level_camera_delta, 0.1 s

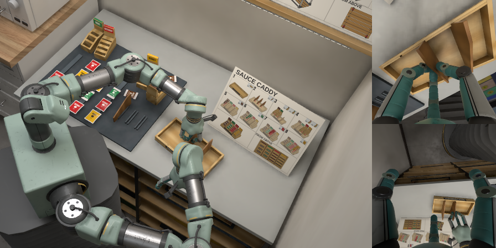R 101 1337 596, 0 100 0, -42 0 91, 142, tips 0 -82 147, 71 41 147, -71 41 147. L 151 1504 903, 2 100 -3, 75 -3 -66, 5, tips 0 13 147, 7 -5 146, -7 -6 146. Base. Camera 1575, 7 84 54, 100 -9 0

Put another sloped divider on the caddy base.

R500500500 L499476501500500500499t500499499i499501499m501501499 B500500500
